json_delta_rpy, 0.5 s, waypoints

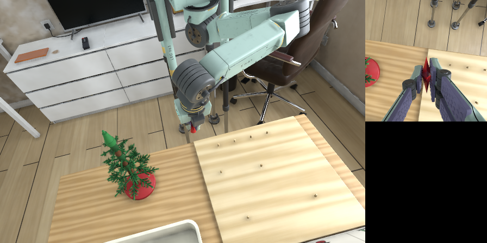R 609 -169 199, -34 -3 -94, -9 100 0, 11. Camera 1044 -230 718, -66 5 -75, 25 96 -15

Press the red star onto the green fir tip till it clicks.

{"arm": {"position": {"x": 14.0, "y": -80.6, "z": 107.8}, "rotation": {"roll": 0.2, "pitch": 0.3, "yaw": 34.4}, "grip": 0.00}}
